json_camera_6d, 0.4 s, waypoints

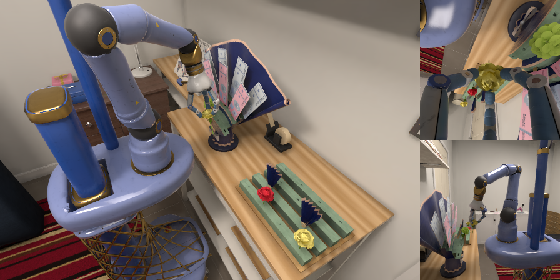R -11 -108 864, 25 81 53, 88 -42 23, 40, tips 0 -29 146, 24 14 146, -24 14 146. Base. Camera 754, -2 -76 -65
{"arm": {"position": [-0.011, -0.108, 0.864], "rotation": [-0.407, -0.409, 0.817, 0.879, -0.419, 0.228], "gripper": 0.040, "thumb": [0.000, -0.029, 0.146], "index": [0.024, 0.014, 0.146], "middle": [-0.024, 0.014, 0.146]}, "base": [0.000, 0.000, 0.000]}

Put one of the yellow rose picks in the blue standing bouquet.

{"arm": {"position": [-0.070, -0.187, 0.932], "rotation": [-0.366, -0.338, 0.867, 0.862, -0.474, 0.179], "gripper": 0.025, "thumb": [0.000, -0.018, 0.142], "index": [0.011, 0.006, 0.140], "middle": [-0.011, 0.006, 0.140]}, "base": [0.000, 0.000, 0.000]}
